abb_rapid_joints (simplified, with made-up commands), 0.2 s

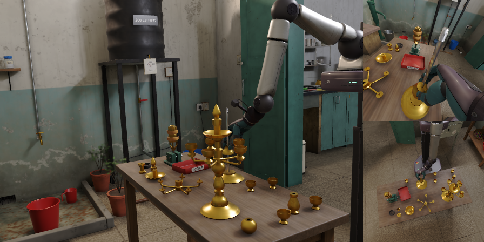R joints 3 68 -3 98 75 -36 19, 561 -159 143, 41 -3 -91, -5 -100 1, 24, tips 15 28 124, 24 66 125, 6 68 125, -10 43 56, -22 42 51. Torso joints 861. Base. Camera 1190 1016 462, -34 -93 -15, -94 35 -5
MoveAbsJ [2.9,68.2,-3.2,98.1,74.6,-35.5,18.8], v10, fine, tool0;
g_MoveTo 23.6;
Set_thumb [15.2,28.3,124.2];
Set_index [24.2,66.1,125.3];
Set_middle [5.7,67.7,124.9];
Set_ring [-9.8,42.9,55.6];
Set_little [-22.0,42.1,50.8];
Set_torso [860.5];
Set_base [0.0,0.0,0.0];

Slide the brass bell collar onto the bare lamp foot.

MoveAbsJ [3.2,77.8,-3.0,91.6,70.9,-36.4,23.8], v300, fine, tool0;
g_MoveTo 8.8;
Set_thumb [16.6,42.0,120.3];
Set_index [23.2,59.1,123.3];
Set_middle [6.1,61.3,123.3];
Set_ring [-9.9,43.0,55.3];
Set_little [-21.6,42.2,51.0];
